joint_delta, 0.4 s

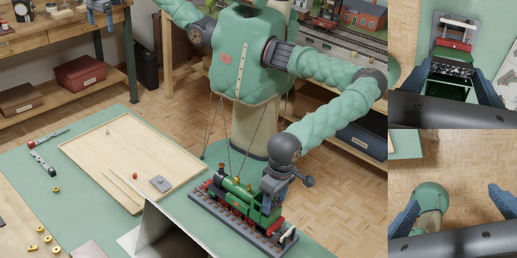R joints -5 118 29 115 -55 96 -145, 558 -448 330, 0 0 -100, 0 -100 0, 110. L joints 120 55 -120 70 -73 91 93, 873 609 158, 0 0 -100, 99 -14 0, 66. Torso joints 468. Base. Camera 1679 924 1047, -64 -49 -60, -61 79 1

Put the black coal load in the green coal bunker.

L495503500506498493509490 B500500500
